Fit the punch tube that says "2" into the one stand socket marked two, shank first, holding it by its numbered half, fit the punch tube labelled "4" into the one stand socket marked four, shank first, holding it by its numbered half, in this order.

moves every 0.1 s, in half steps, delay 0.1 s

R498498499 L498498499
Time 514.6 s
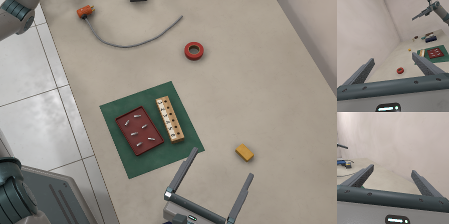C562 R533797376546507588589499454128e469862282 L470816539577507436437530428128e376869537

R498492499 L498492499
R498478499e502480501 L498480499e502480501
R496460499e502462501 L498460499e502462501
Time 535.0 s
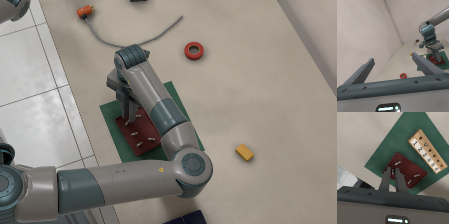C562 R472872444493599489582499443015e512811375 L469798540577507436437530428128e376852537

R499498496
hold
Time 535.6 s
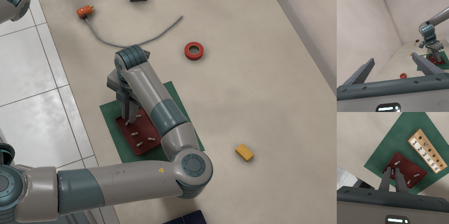C562 R472873444493599489582499443015e512811374 L469798540577507436437530428128e376852537

R499516497
R499516497
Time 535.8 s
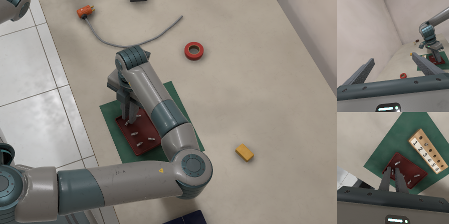C562 R472874444493599489582500443015e512811374 L469798540577507436437530428128e376852537

R499514497
R499510497
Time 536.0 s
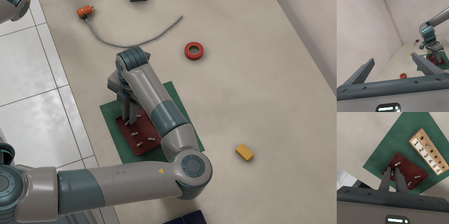C562 R472875444493599489582500443015e512812374 L469798540577507436437530428128e376852537

R499506497
hold
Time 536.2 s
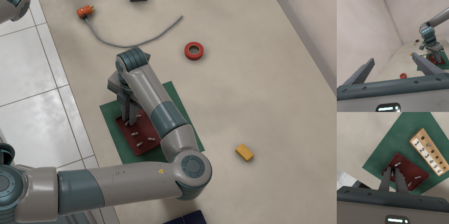C562 R472876444493599489582500443015e512813374 L469798540577507436437530428128e376852537

R499502497
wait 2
R501502498500500500485
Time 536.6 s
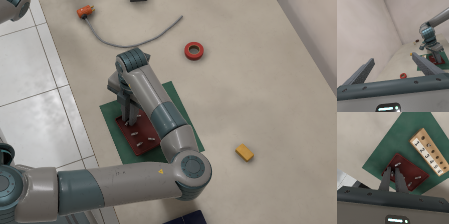C562 R472876444493599489582500443015e512813374 L469798540577507436437530428128e376852537

hold
hold
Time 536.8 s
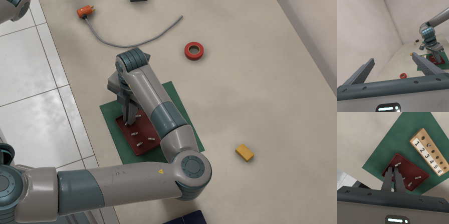C562 R472876444493599489582500443007e512813374 L469798540577507436437530428128e376852537

hold
hold
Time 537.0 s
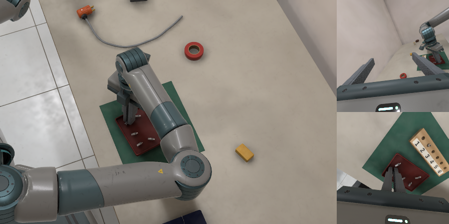C562 R472876444492599489583500443006e512813374 L469798540577507436437530428128e376852537

hold
R504488495510498495500
R509476493520494490500
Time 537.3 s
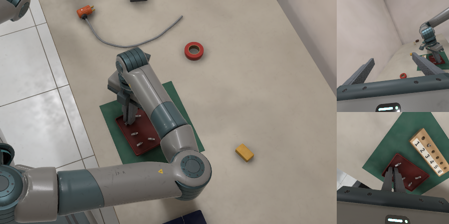C562 R472876444492599489582500443006e512813374 L469798540577507436437530428128e376852537

R513464492533492486500
R518460492540492485500
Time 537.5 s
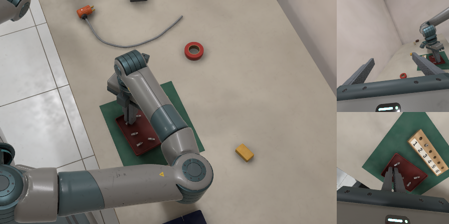C562 R473874444496600495583501445006e513812372 L470798540577507436437529428128e376852537

R524462492542492483500
R532466493543490482500
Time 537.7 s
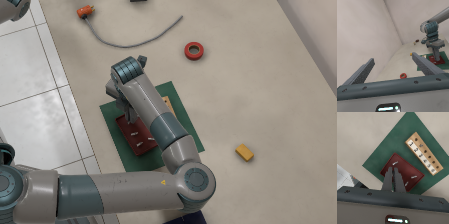C562 R475871443500600507585503447006e514811366 L469798540577507436437530428128e376852537

R536470494543490482500
R541472493543490482500
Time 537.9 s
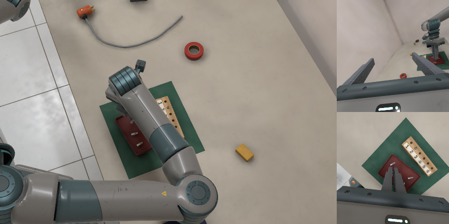C562 R478868443505598519587505450006e515811358 L469798540577507436437530428128e376852537

R544474495543490482500
R547478494545490482500
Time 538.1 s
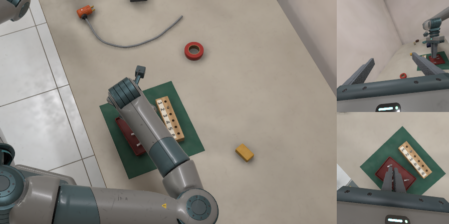C562 R481866442509595531588507453006e515812349 L469798540577507436437530428128e376852537

R548482496545490482500
R548484496545490482500
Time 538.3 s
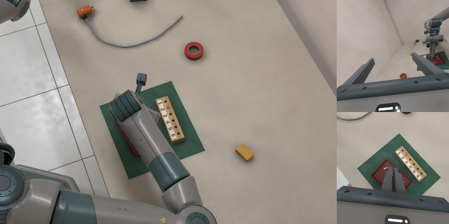C562 R485865442513589543590508457006e514813340 L469798540577507436437530428128e376852537

R550488497543490482500
R550492497544490480500
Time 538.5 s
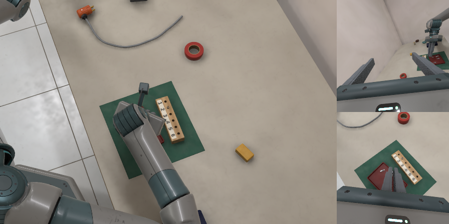C562 R489864442516583554591508460006e512815330 L469798539577507436437530428128e376852537

R548494496545490480500e453524389
R546494497545492480500
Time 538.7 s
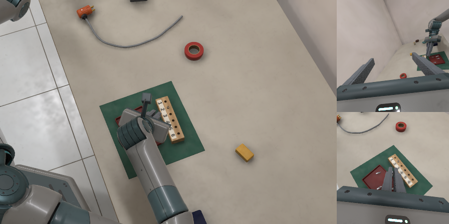C562 R494863442518575564593508464006e508818321 L469798540577507436437530428128e376852537

R544498497545492480500
R539500499545490482500
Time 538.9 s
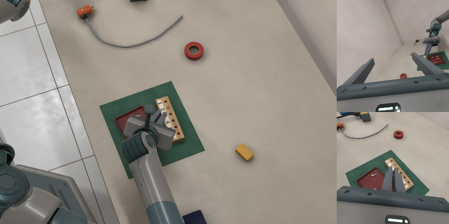C562 R498863442520565574594507467006e505819312 L469798539577507436437530428128e376851537

R534504500543490482500
R530504500543490482500e436566441
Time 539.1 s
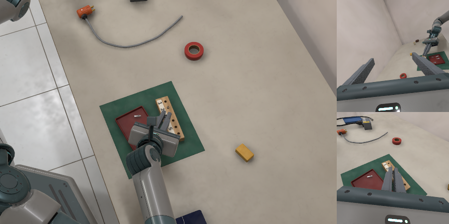C562 R500863442521557580595507470006e500822305 L469798539577507436437530428128e376851537

R522508499540490483500e428588453
R515510499538492484500e419602464
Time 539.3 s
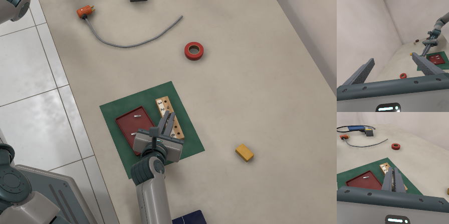C562 R504863442521543588597505475006e496826300 L469798539577507436437530428128e376851537

R511508500535494485500e422598476
R508508501531496486500e430588487
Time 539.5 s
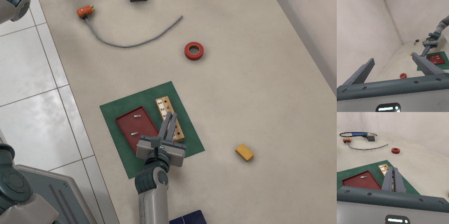C562 R505864442520533592597503478006e490834296 L470798539577507436437530428128e376852537

R504506499523498489500e447566494
R503504499
